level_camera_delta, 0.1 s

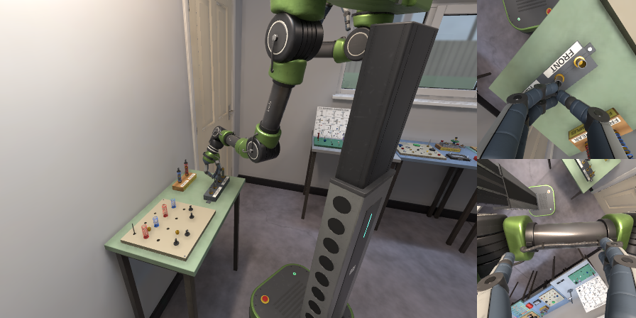R 401 -105 1110, 0 100 0, -63 0 78, 126, tips 0 -75 146, 12 74 147, -12 74 147. L -122 608 1054, 9 99 5, -90 11 -42, 0, tips 0 8 145, 12 -7 147, -12 -5 146. Base. Camera 1537, 1 43 90, 100 -2 0

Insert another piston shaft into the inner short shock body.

R500500500 L500500500t500503500i500498500m500498500 B500500500
